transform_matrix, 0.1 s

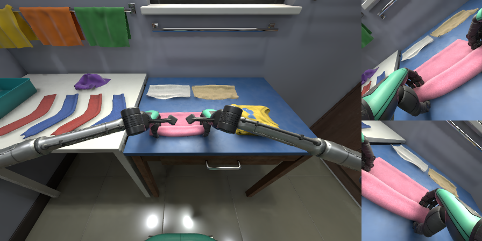R 555 -101 770, 9 7 -99, 100 2 10, 46, tips 15 16 124, 21 77 125, 4 78 125, -12 77 121, -28 78 109. L 548 100 769, 9 -7 -99, -100 -2 -9, 46, tips 15 -17 124, 21 -77 125, 4 -78 126, -13 -78 122, -27 -79 110. Base. Head 0 33. Camera 188 0 1205, 69 0 -72, 0 -100 0
right matrix: -0.028 0.995 0.095 0.555 0.997 0.021 0.074 -0.101 0.072 0.096 -0.993 0.770; gripper: 0.046; thumb: 0.015 0.016 0.124; index: 0.021 0.077 0.125; middle: 0.004 0.078 0.125; ring: -0.012 0.077 0.121; little: -0.028 0.078 0.109
left matrix: 0.011 -0.996 0.094 0.548 -0.998 -0.017 -0.067 0.100 0.069 -0.093 -0.993 0.769; gripper: 0.046; thumb: 0.015 -0.017 0.124; index: 0.021 -0.077 0.125; middle: 0.004 -0.078 0.126; ring: -0.013 -0.078 0.122; little: -0.027 -0.079 0.110
base: 0.000 0.000 0.000
head: -0.001 0.577

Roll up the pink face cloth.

right matrix: -0.028 0.995 0.100 0.555 0.997 0.020 0.075 -0.101 0.072 0.102 -0.992 0.769; gripper: 0.035; thumb: 0.016 0.028 0.122; index: 0.021 0.070 0.124; middle: 0.004 0.074 0.124; ring: -0.012 0.073 0.121; little: -0.028 0.075 0.109
left matrix: 0.010 -0.995 0.100 0.548 -0.998 -0.017 -0.067 0.100 0.069 -0.099 -0.993 0.769; gripper: 0.026; thumb: 0.016 -0.036 0.120; index: 0.021 -0.068 0.123; middle: 0.004 -0.072 0.124; ring: -0.013 -0.073 0.121; little: -0.028 -0.074 0.109
